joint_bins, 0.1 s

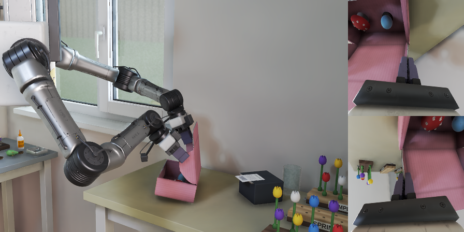R joints 31 33 -51 112 7 -78 55, 548 -166 1108, 72 -2 -70, 1 100 -3, 3. L joints 68 24 -86 87 53 -63 37, 605 43 1110, 38 -21 -90, 52 86 2, 2. Torso joints 586. Base. Camera 287 -1632 1573, 15 97 -21, 99 -15 2

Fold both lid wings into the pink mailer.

124 120 126 126 107 120 143 0 123 127 128 134 108 123 155 1 129 128 128 128
